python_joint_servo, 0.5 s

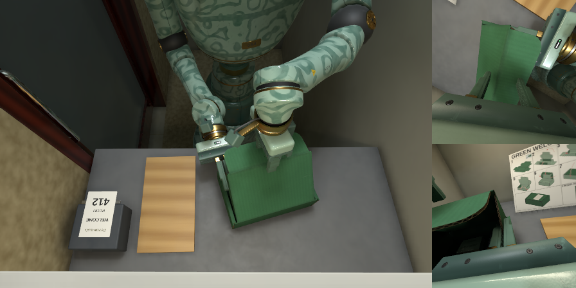R joints -4 -3 -9 103 -39 -17 45, 522 -179 956, 99 -2 -11, -2 -100 -3, 2. L joints 69 -12 -59 62 89 -129 18, 502 -86 1039, 13 1 -99, -99 -2 -13, 56. Torso joints 415. Base. Camera 708 -246 1597, -43 9 -90, 26 96 -2
right.servo_j([-0.074, -0.059, -0.159, 1.790, -0.688, -0.296, 0.792])
right.gripper.move(0.002)
left.servo_j([1.199, -0.217, -1.038, 1.088, 1.559, -2.258, 0.311])
left.gripper.move(0.056)
torso.move(0.415)
base.move(0.000, 0.000, 0.000)

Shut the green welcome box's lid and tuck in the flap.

right.servo_j([-0.085, -0.044, -0.173, 1.808, -0.665, -0.311, 0.789])
right.gripper.move(0.024)
left.servo_j([1.151, -0.203, -1.064, 1.106, 1.488, -2.193, 0.290])
